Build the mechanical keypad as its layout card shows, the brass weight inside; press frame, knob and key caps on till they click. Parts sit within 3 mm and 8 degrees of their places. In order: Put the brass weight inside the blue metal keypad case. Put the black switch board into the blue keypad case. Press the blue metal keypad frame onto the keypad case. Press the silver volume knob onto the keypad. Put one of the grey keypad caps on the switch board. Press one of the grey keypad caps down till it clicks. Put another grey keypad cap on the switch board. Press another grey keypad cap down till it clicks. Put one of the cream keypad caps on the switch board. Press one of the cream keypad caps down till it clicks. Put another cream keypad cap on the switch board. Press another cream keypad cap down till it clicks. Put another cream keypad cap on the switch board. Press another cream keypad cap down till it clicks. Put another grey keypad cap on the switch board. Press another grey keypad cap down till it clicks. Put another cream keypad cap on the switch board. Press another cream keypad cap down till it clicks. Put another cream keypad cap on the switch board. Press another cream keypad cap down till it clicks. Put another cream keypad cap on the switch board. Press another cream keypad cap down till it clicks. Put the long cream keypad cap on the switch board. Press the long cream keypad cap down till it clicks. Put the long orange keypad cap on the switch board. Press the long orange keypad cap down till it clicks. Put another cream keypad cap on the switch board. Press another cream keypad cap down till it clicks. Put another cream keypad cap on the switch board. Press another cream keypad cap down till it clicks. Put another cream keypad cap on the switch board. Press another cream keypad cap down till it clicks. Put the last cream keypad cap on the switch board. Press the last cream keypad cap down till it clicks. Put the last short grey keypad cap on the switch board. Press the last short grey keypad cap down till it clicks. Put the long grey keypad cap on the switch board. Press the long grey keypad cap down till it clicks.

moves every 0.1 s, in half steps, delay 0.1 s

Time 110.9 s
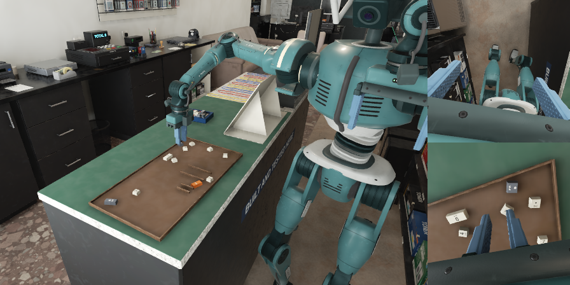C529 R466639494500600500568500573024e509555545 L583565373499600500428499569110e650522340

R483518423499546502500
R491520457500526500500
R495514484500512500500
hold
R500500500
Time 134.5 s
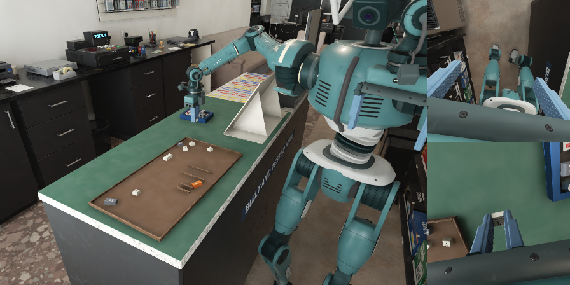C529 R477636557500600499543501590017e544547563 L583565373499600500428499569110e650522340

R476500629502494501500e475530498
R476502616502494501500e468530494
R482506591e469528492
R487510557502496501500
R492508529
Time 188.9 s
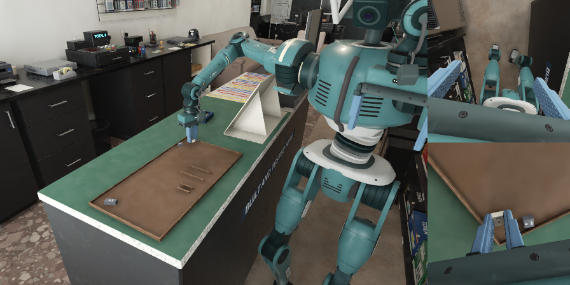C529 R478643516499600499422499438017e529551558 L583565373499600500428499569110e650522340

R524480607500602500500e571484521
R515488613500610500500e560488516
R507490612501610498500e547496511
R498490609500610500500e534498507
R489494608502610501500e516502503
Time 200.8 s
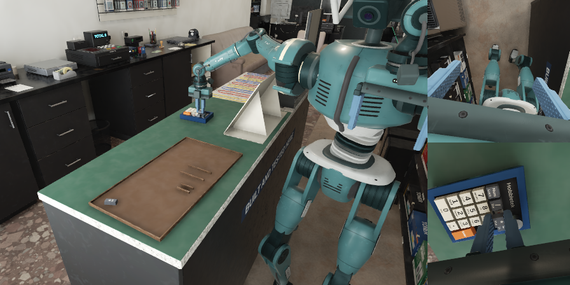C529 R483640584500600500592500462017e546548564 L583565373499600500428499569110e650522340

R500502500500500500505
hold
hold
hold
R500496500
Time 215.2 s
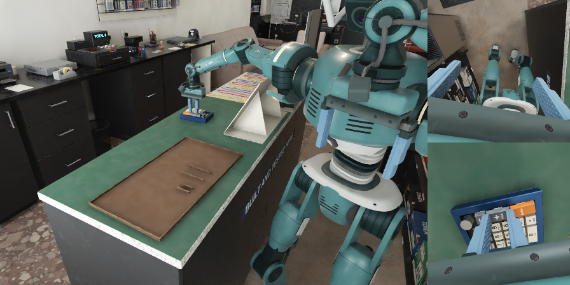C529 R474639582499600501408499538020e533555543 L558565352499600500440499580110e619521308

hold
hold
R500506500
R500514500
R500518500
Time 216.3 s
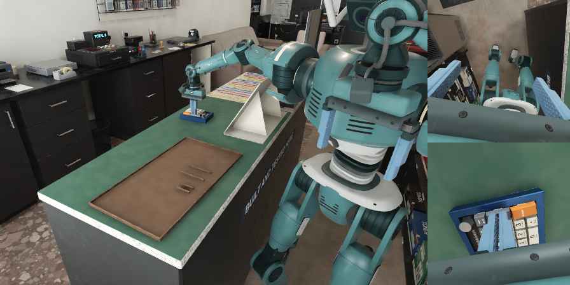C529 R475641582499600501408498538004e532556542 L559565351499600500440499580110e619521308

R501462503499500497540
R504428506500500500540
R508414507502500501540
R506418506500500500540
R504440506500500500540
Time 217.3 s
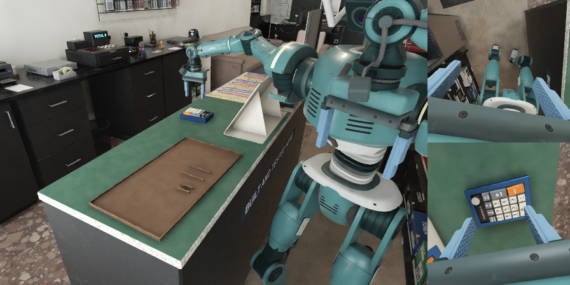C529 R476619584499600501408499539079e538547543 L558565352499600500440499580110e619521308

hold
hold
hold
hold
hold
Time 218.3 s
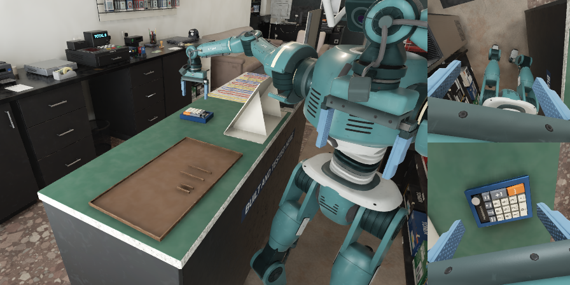C529 R476619584500600501408499539110e538548544 L558565352499600500440499580110e619521308

hold
hold
hold
hold
hold
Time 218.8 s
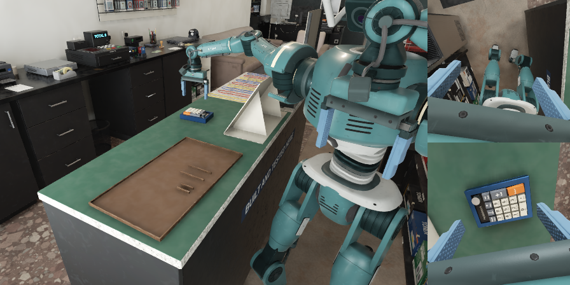C529 R476619584500600501408499539110e538548544 L558565352499600500440499580110e619521308

done
